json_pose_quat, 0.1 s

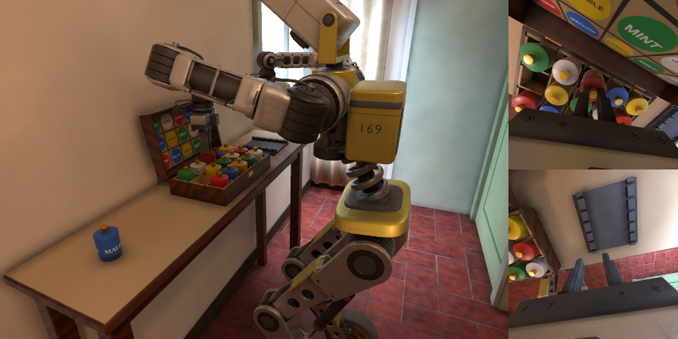R 345 -302 143, 0 0 -100, -1 -100 0, 34. L 438 -14 101, 0 0 -100, 24 -97 0, 15. Base. Camera -134 808 436, 41 -83 -39, -90 -43 -3
{"right": {"position": [0.345, -0.302, 0.143], "rotation": [0.001, 1.000, -0.007, -0.001], "gripper": 0.034}, "left": {"position": [0.438, -0.014, 0.101], "rotation": [0.002, -0.993, -0.121, 0.002], "gripper": 0.015}, "base": [0.000, 0.000, 0.000]}

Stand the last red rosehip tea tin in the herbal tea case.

{"left": {"position": [0.438, -0.014, 0.091], "rotation": [0.001, -0.993, -0.122, 0.002], "gripper": 0.000}}
